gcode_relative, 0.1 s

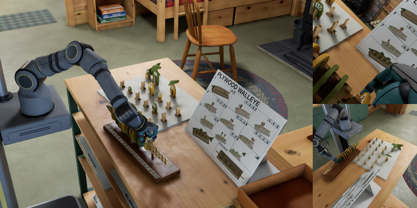R 401 -392 90, -1 10 -99, 99 12 1, 20, tips 12 16 104, 12 60 105, 5 38 53. Base. Camera -117 -1549 1059, 36 76 -53, 90 -43 0

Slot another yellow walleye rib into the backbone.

G91 G1 X0.0 Y0.0 Z-1.4 A0.0 B0.0 C0.0 S5.0
